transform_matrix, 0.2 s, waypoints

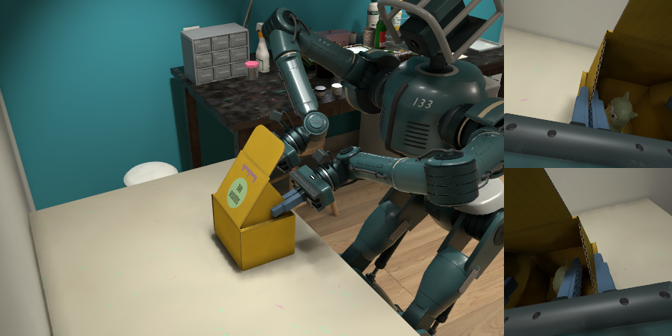R 526 -72 153, 92 0 -38, 1 -100 2, 20. L 526 69 136, 95 -2 -31, -2 -100 0, 2. Base. Camera 980 909 794, -37 -78 -50, -89 45 -3
right matrix: 0.381 0.008 0.924 0.526 0.021 -1.000 0.000 -0.072 0.924 0.020 -0.381 0.153; gripper: 0.020
left matrix: 0.310 -0.024 0.951 0.526 -0.003 -1.000 -0.024 0.069 0.951 0.005 -0.310 0.136; gripper: 0.002
base: 0.000 0.000 0.000

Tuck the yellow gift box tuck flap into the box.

right matrix: 0.389 0.035 0.921 0.509 0.031 -0.999 0.024 -0.073 0.921 0.020 -0.389 0.162
left matrix: 0.311 -0.022 0.950 0.526 -0.001 -1.000 -0.022 0.070 0.950 0.006 -0.311 0.135; gripper: 0.000
